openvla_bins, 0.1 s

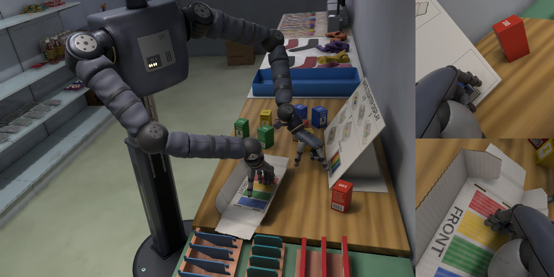R 176 177 1269, 0 93 37, 52 -31 80, 93, tips 15 -7 124, 21 101 125, 4 101 125, -13 102 122, -28 101 104. L 387 103 1302, 8 97 23, -76 -9 65, 72, tips 15 13 123, 16 -106 123, 6 -43 75, -10 -40 66, -21 -39 59. Base. Camera 825, -12 -86 -49

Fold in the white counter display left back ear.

128 128 128 128 128 128 254 128 128 128 128 128 128 128 128 128 128 128 128 128 128 128 124 131 132 128 128 128 190 128 128 128 128 128 128 128 128 128 128 128 128 128 128 128 128 128 128
